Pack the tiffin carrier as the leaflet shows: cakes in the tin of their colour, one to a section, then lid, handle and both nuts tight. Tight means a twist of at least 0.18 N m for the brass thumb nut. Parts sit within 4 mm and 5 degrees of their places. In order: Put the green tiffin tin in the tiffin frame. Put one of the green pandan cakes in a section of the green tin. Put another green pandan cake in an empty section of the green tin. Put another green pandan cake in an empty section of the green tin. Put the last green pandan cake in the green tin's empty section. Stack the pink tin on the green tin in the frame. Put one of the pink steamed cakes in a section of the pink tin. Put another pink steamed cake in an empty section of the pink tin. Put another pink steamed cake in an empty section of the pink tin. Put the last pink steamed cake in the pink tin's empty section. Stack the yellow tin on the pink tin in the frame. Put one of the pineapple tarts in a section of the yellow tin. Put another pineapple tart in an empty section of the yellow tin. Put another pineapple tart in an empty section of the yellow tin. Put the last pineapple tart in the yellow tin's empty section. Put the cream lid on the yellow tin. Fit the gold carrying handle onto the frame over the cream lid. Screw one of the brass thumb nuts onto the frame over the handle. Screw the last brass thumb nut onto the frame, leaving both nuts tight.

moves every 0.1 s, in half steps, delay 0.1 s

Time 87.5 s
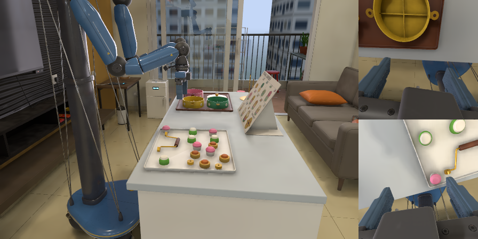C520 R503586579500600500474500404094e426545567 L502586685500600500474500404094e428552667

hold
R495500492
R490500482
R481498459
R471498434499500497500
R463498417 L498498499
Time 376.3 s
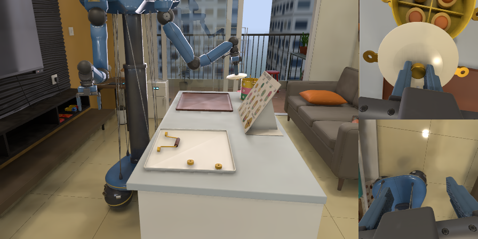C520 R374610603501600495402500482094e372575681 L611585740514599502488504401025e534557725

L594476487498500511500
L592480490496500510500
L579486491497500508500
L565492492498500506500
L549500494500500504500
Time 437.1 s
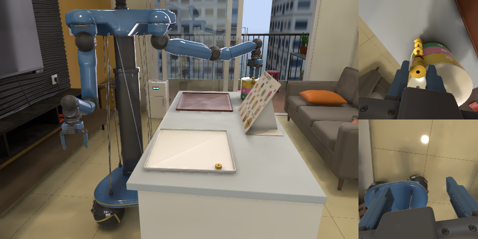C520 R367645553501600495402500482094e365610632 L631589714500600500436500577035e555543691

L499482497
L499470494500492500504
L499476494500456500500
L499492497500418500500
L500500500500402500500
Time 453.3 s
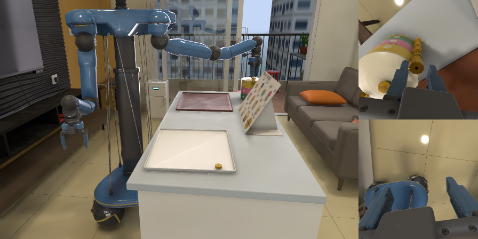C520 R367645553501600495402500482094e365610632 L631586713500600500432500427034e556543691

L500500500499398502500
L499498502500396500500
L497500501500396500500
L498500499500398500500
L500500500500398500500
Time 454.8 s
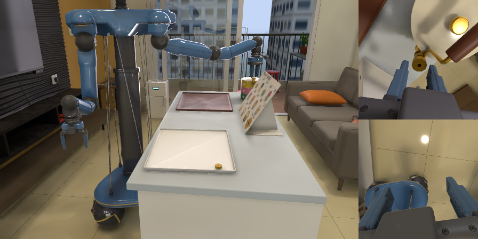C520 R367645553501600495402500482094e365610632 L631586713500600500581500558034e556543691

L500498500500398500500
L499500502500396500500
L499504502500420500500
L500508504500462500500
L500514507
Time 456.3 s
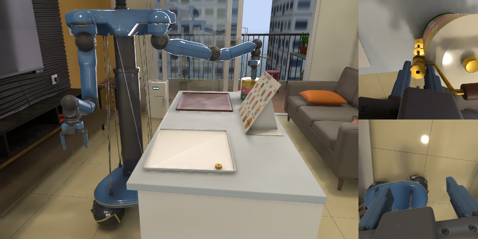C520 R367645553501600495402500482094e365610632 L631590714500600500560500580026e555544691

L500500500500608500500
L500500500500608500500
L500500500498610499500
L500500500498610499500
L500500500500608500500
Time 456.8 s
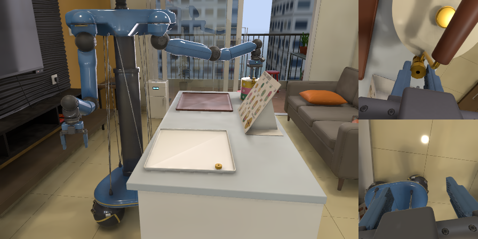C520 R367645553501600495402500482094e365610632 L631590714500600500599500489026e555543691

L500500500501608498500
L500500500501610498500
L500500500500610500500
L500500500500610500500
L500500500500608500500
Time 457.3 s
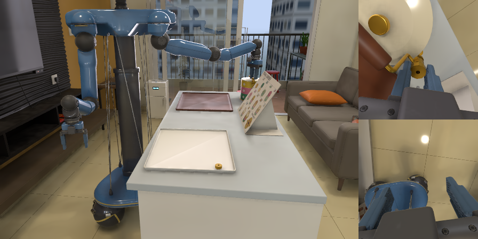C520 R367645553501600495402500482094e365610632 L631590714500600500542500409026e555544691

L500500500500608500500
L500500500500610500500
L500500500500610500500
L500500500500608500500
L500500500500608500500
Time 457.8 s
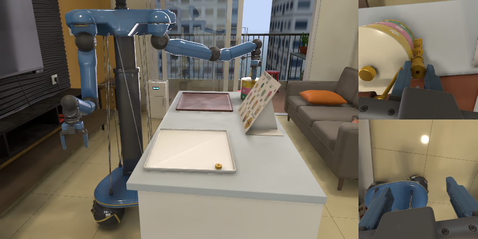C520 R367645553501600495402500482094e365610632 L631590714500600500443500418026e555544691

L500500500500608500500
L500500500500610500500
L500500500500610500500
L500500500500610500500
L500500500500608500500
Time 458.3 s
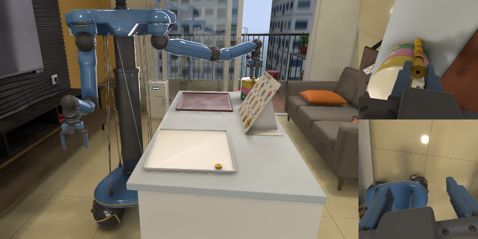C520 R367645553501600495402500482094e365610632 L631590714500600500400500506026e555544691

L500500500500610500500
L500500500500586500500
L500500500500544500500
hold
hold
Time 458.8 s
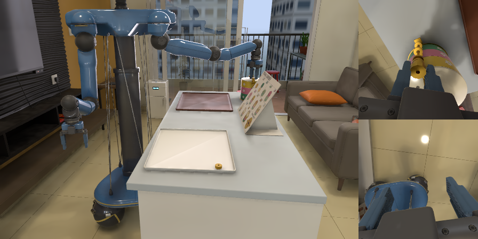C520 R367645553501600495402500482094e365610632 L631590714500600500427500568027e555544691

L500500500498500499510
L500500500498500499504
hold
L500500500500502500500
L500498500
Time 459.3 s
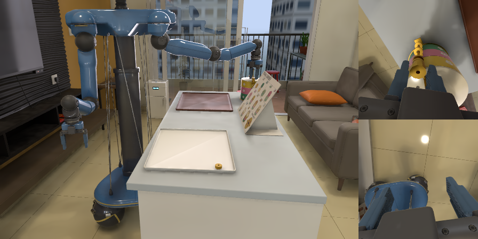C520 R367645553501600495402500482094e365610632 L631590714500600500427500569037e555544691

L501488498
L499478497
L499474497
L500476496501498498507
L499486490502498489500
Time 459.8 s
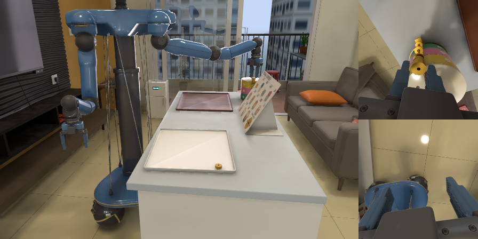C520 R367645553501600495402500482094e365610632 L631586713500600500427500569031e556543691

L496498481504498479500
L488504464500496474500
L482504446498496473500
L474504429496494469500
L467504415493492467500
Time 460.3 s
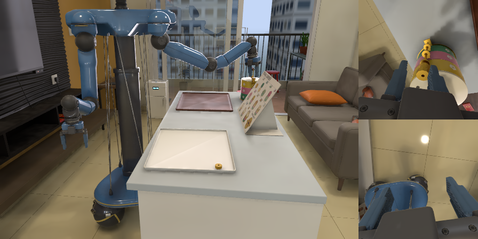C520 R367645553501600495402500482094e365610632 L628585704522598501427516566038e546569685

L463504410491492470500
L461506409488492478500
L462506407487492482500
L462506407486490484500
L460506406487490487500
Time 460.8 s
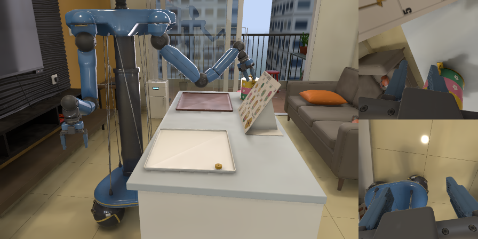C520 R367645553501600495402500482094e365610632 L617586679545589494428539557038e531588673

L459506408488492490500
L459506408488492490500
L461504409490490489500
L463504417492490490500
L468504427494492491500
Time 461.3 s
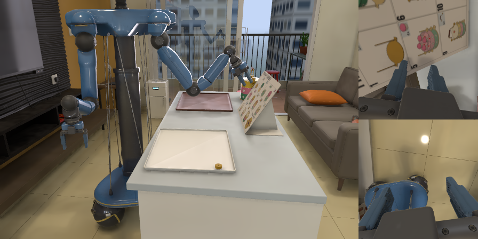C520 R367645553501600495402500482094e365610632 L606587654555583490429553546038e518598662

L475504446494494494500
L484502466
L492502483
hold
L500500500
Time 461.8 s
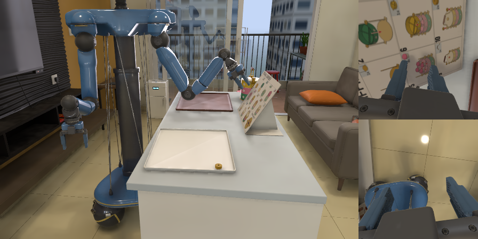C520 R367645553501600495402500482094e365610632 L601588644558581490429557542038e514600659

hold
hold
B502499500
B507498500
B514496500
B521493500
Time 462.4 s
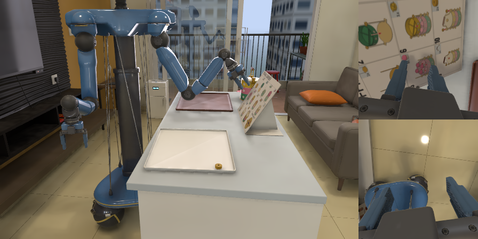C520 R367644552501600495402500482094e365610629 L600588642558581489429557541038e514600656

B527491500
B531490500
B534489500
B537488501
B539487501
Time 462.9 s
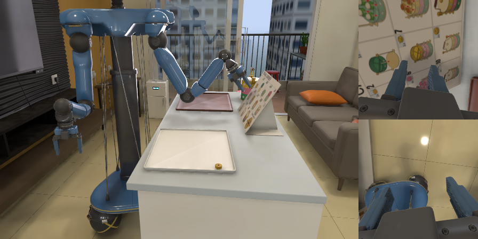C520 R365645534501600495402500482094e362610611 L598588625558581489429557542038e511600638

B538487500
B537488500
B535489500
B532490500
B527491500
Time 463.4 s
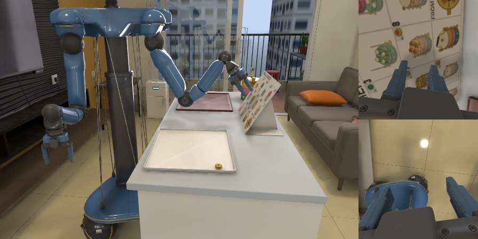C520 R362645513501600495402500482094e359610590 L595588603558581490429557542038e508600617

B522493500
B516495500
B509497500
hold
hold
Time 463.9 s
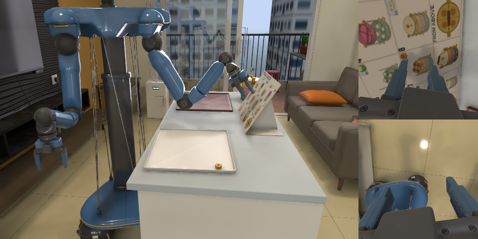C520 R361645503501600495402500482094e358610582 L594588594558581490429556542038e507600609

L495502492499500502500
L487506475500498504500
L477514450500496507500
L467518429500494507500
L461522416499492509500
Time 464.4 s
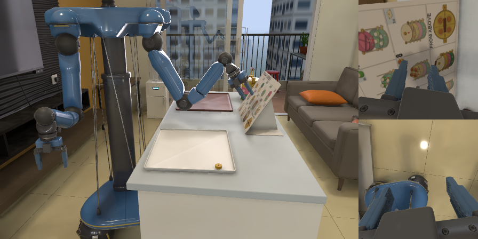C520 R361645504501600495402500482094e358610583 L590591587555583491426554540038e505601605

L458524409496492510500
L458526406495492508500
L457526404494492506500
L457524404493492507500
L457524404492494509500
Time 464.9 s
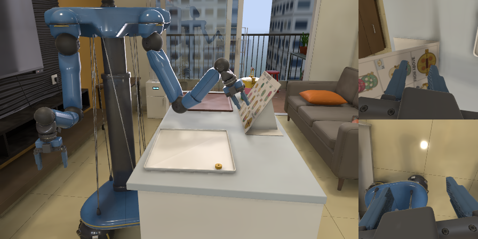C520 R361645504501600495402500482094e358610583 L578597561550586492419550532038e499602595

L457524404492494509500
L457524404492494512500
L456524405493494515500
L456526405495494516500
L454526404496494517500
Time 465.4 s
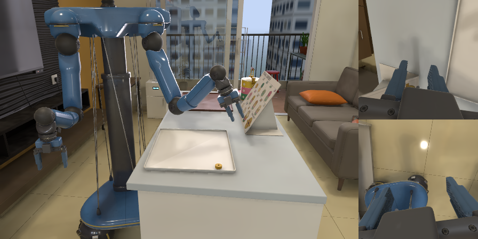C520 R361645504501600495402500482094e358610583 L565604535541591490412542523038e496599584

L453524406499494521500
L453524406500494522500
L453524406502494523500
L452524408504492524500
L452524408505492525500
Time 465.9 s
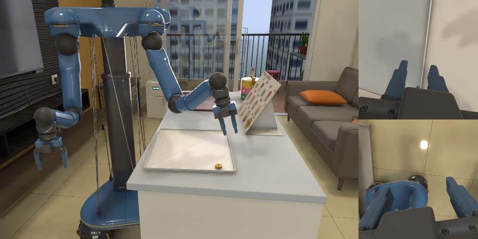C520 R361645504501600495402500482094e358610583 L552612509523597493404524518038e498590569

L453524406505494522500
L455524407504494519500
L458522414503492518500
L463518424500494514500
L473512445499496509500
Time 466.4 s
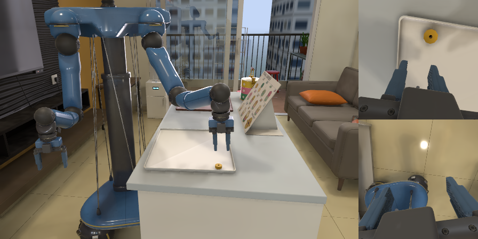C520 R361645504501600495402500482094e358610583 L539618485504600500401504511038e499575552

L486506467498498506500
L494502487
hold
hold
hold
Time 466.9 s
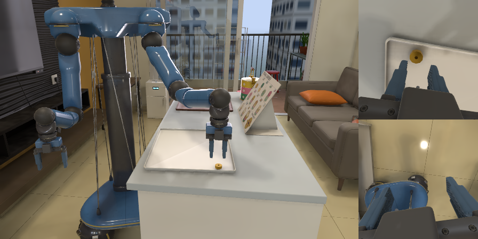C520 R361645504501600495402500482094e358610583 L536620479500600500400500510038e499571549

L504508498
L506518494
L506532494500498500500
L505540496
L502536497
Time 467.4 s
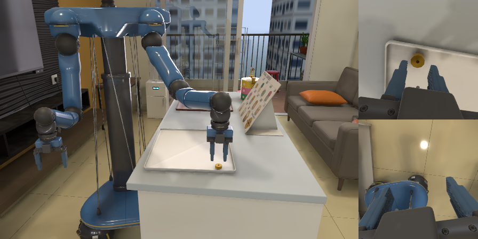C520 R361645504501600495402500482094e358610583 L537625478500600500400500509038e500569549

L501524498
L499512502
hold
hold
L500498500500500500462
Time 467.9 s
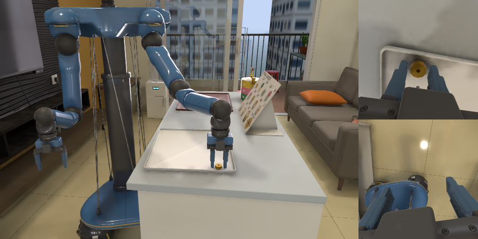C520 R361645504501600495402500482094e358610583 L537630478500600500400500509038e500569549

hold
hold
hold
hold
hold
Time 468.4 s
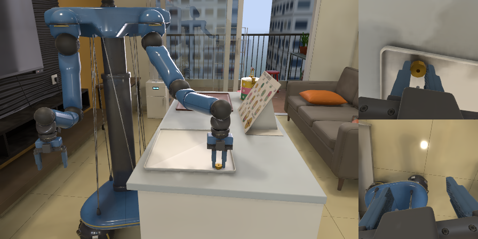C520 R361645504501600495402500482094e358610583 L537630478500600500400500509027e500569549

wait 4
L501488503
L505476508
L514474526497490498500
L522478547493478496500
L529478566489470495500
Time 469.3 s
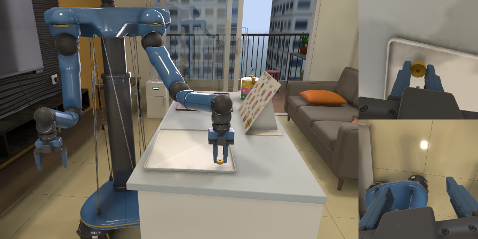C520 R361645504501600495402500482094e358610582 L540625483502600497400502501027e500576554

L534474576487468494500
L535474582488466492500
L537474583490464494500
L538474581490464494500
L540474582488464492500
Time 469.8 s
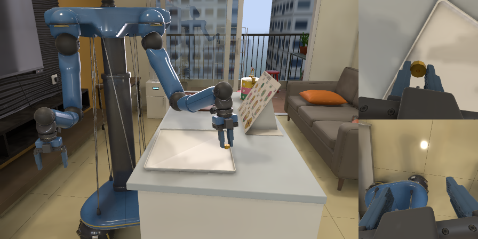C520 R361645504501600495402500482094e358610583 L550618504511599487405506468027e499591571

L540474582488466492500
L540474582488466492500
L538472581488464492500
L537472583488464492500
L540472582488466492500
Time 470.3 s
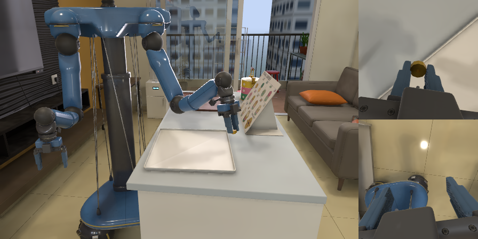C520 R361645504501600495402500482094e358610583 L561610527523595480422506438027e499598584

L540474582488466492500
L537474583489464495500
L537472583487464494500
L540472582488466492500
L540472582488466492500
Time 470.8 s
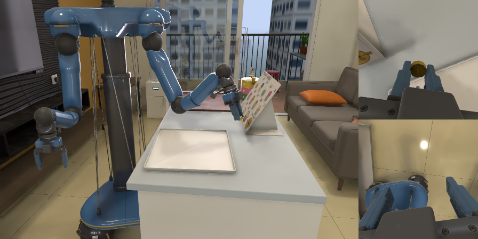C520 R361645504501600495402500482094e358610583 L573603549536591479447501416027e500601594

L539472584488466492500
L539472584488464492500
L537472583488464492500
L539472584488466492500
L539472584488466492500
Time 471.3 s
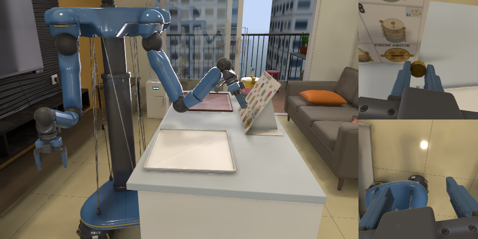C520 R361645504501600495402500482094e358610583 L584595572548586482477492403026e503602603

L538470586488466492500
L535472582490466494500
L532476573490470494500
L523482553493478496500
L514488533497486498500
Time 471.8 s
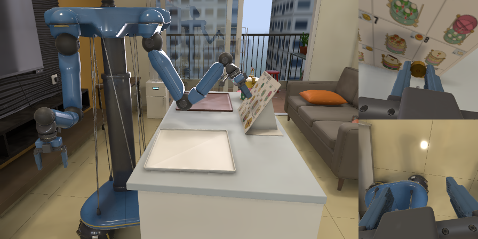C520 R361645504501600495402500482094e358610583 L593589592557581488504483402026e507600609

L506494516499492497500
hold
hold
hold
hold
B496501500
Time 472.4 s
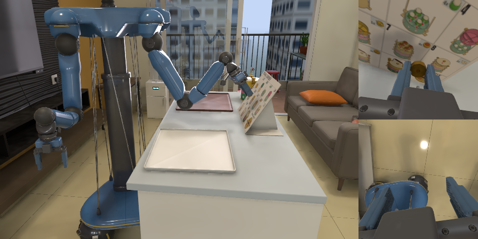C520 R361645504501600495402500482094e358610583 L594588594558581490507483402026e507600609

B488504500
B478507500
B470510500
L501498510497500501500 B462512500
B455515500
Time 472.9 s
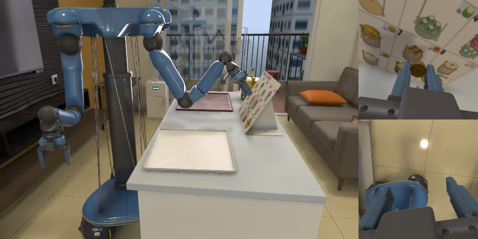C520 R362645514501600495402500482094e360610596 L596588605558581490507483402026e509600623

B449516500
B445518500
B441519501
B439520501
B438520500
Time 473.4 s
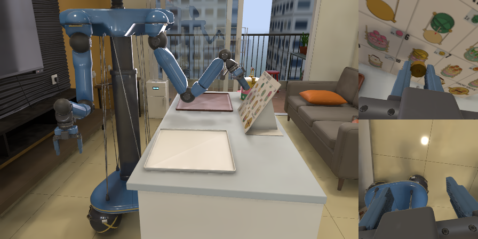C520 R367645545501600495402500482094e364610628 L600588636558581490508482402026e514600655

L500500500 B438520500
B440519500
B444518500
B448517500
B453515500
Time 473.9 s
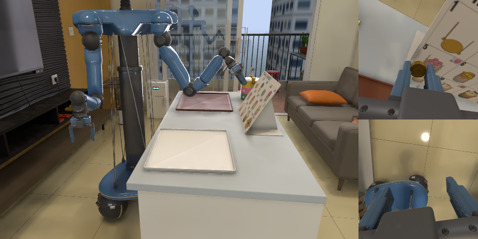C520 R371644580501600495402500482094e369610661 L605588671558581489508482402026e518600688

B460513500
B467511500
B475508500
B484505500
B492503500
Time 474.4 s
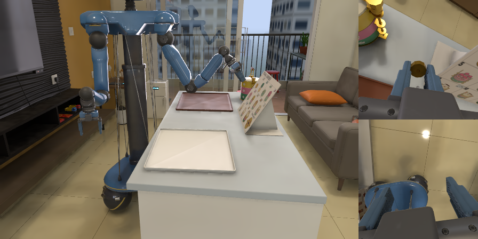C520 R374644600501600495402500482094e371610678 L607588691558581489508482402026e520600706

hold
hold
hold
hold
hold
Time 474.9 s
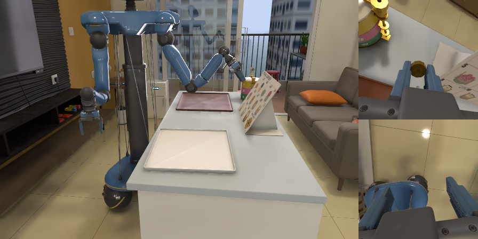C520 R374645600501600495402500482094e371610679 L607588691558581490508482402026e521600706

L505492508497498493500
L511482516497494486500
L517468530494488487500
L523458546494484491500
L529452562492480497500
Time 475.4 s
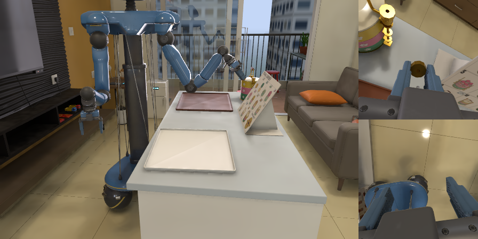C520 R374645600501600495402500482094e371610679 L610583696565576491512478403026e522599708

L533452571492478502500
L535456575493478503500
L535460575496478502500
L532466573493478503500
L531472570492476505500
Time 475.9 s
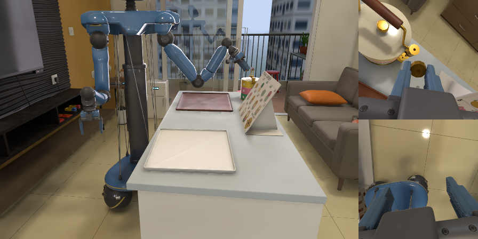C520 R374645600501600495402500482094e371610679 L620571715564576499532472409026e536590716

L532480573492476509500
L533484575491476513500
L535488579491474513500
L534492581490474515500
L530494579491476518500
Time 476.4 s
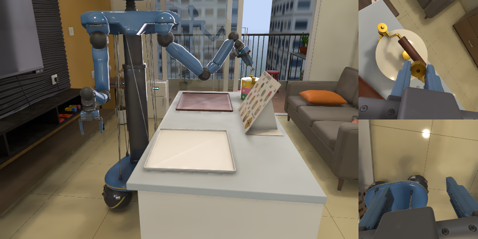C520 R374645600501600495402500482094e371610679 L630567736555583507555470422026e547577725

L527496572490478522500
L522502562489478524500
L519508552490480527500
L515518540489482529500
L508526531489482529500
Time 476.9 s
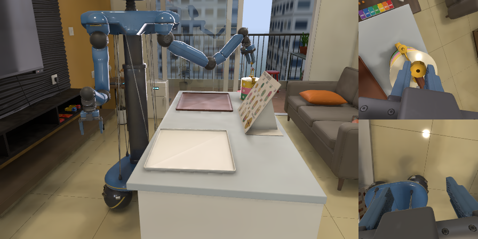C520 R374645600501600495402500482094e371610679 L637568753532595507576479438026e557559734

L505538522489482529500
L503546518489484529500
L498540511492488528500
L494528501492486523500
L495512497494462513500
